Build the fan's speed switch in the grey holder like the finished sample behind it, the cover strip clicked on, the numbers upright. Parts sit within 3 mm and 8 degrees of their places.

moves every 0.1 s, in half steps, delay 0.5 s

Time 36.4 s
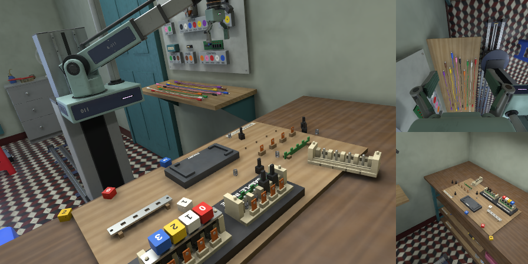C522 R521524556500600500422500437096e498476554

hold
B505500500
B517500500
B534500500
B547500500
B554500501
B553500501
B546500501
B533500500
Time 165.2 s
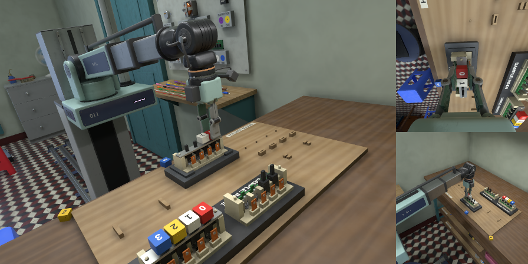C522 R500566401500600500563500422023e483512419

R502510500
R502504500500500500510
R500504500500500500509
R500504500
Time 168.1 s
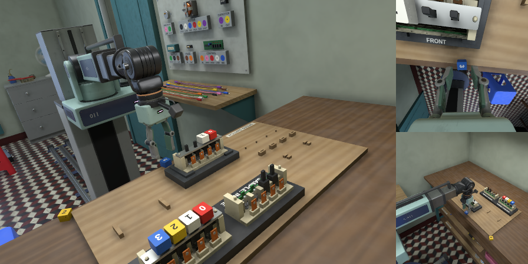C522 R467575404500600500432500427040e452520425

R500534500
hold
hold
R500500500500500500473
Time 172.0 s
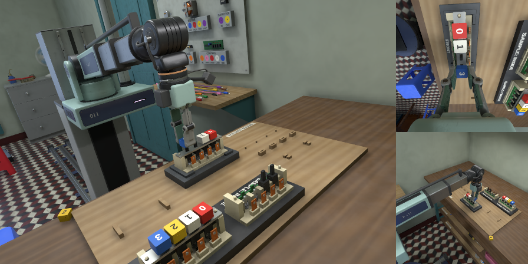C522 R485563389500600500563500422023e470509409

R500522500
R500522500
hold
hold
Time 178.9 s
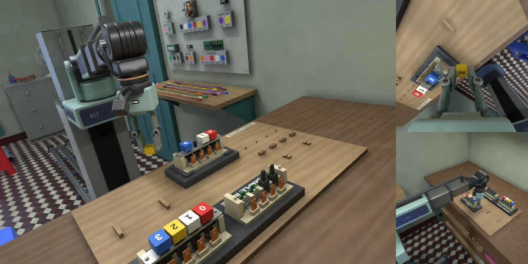C522 R469560385500600500402500520023e456507407

R534528513500540498500
R516518506
hold
hold
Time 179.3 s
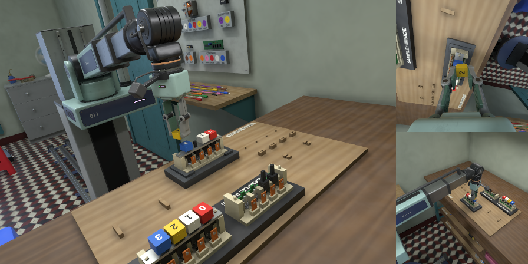C522 R486558392499600500425500566023e471504412

hold
hold
R500502500
R500506500
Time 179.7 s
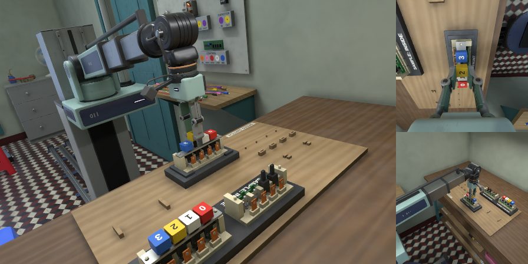C522 R490561394500600500437500578023e475507413

R500508500
R500512500
R500512500
R500514500
R500512500
R500516500
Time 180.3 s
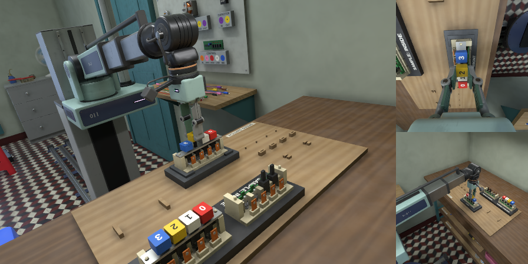C522 R490562394500600500437500578023e475508413

R500518500
R500520500
R500522500
R502522498
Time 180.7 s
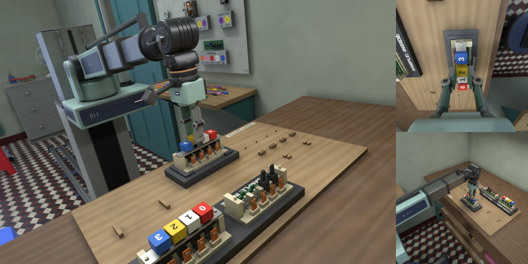C522 R490564394500600500437500578023e475509413

R502520498
hold
R500518500
hold
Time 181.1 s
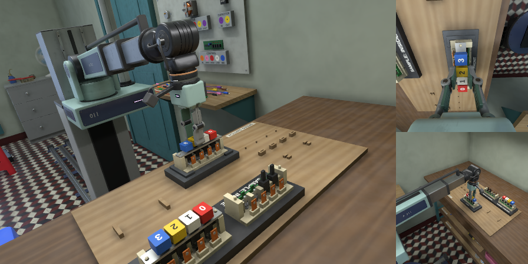C522 R490565394500600500437500578023e475511413

hold
hold
R500510498
R500504498502500500510
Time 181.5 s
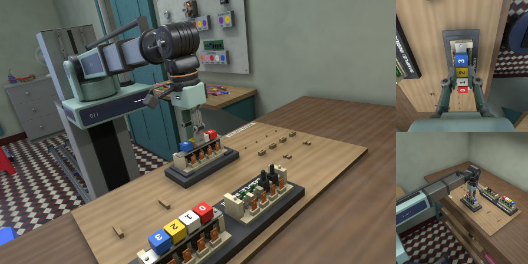C522 R490566394500600499437500578023e475512413

R500504500502500500509
R500504500
hold
R500496500
R500484500
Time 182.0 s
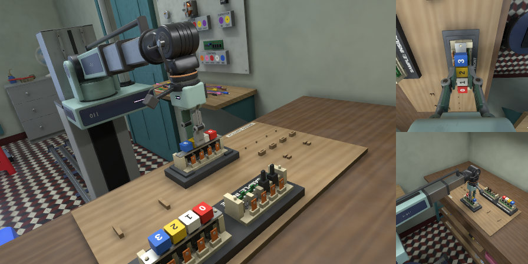C522 R490566394500600499437501578023e474512413

R500468502500500500528
R492448512
R483432526
R477424538
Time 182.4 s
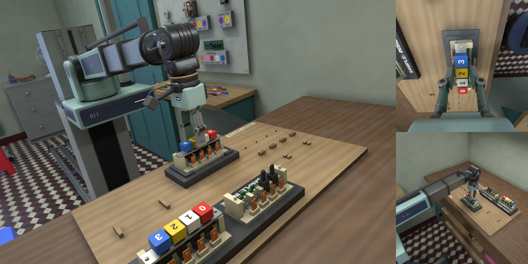C522 R490566394500600500437500578032e474512413

R475424541
R475440537
R479458532
R486478522
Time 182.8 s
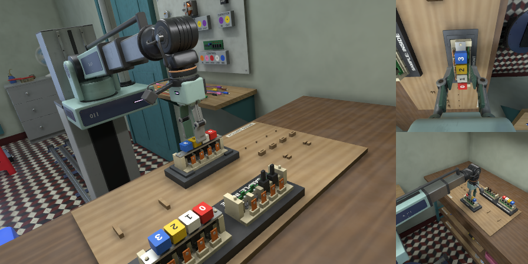C522 R490562394500600500437500578046e474508413

hold
hold
hold
hold
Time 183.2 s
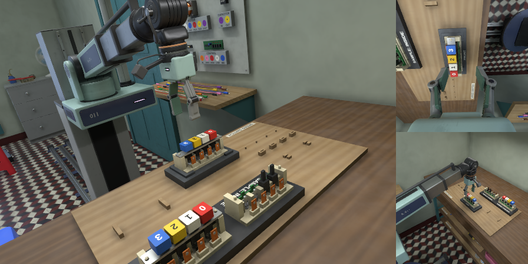C522 R486549400500600500437500578060e470498419

hold
hold
hold
hold
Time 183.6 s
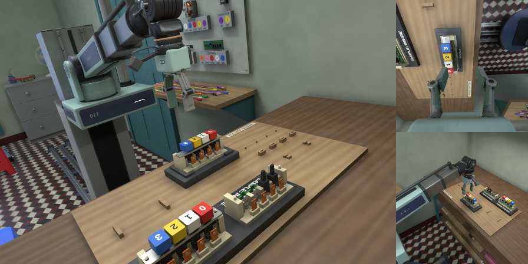C522 R484547403500600500437500578060e469495422

hold
hold
hold
hold
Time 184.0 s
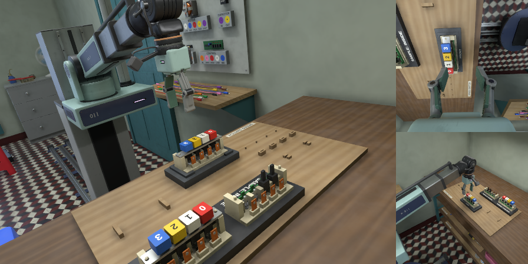C522 R484547403500600500437500578060e469495422

hold
hold
hold
hold
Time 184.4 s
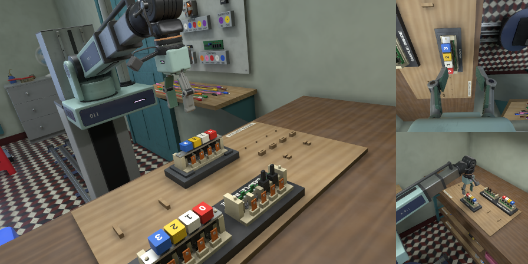C522 R484547403500600500437500578060e469495422

done
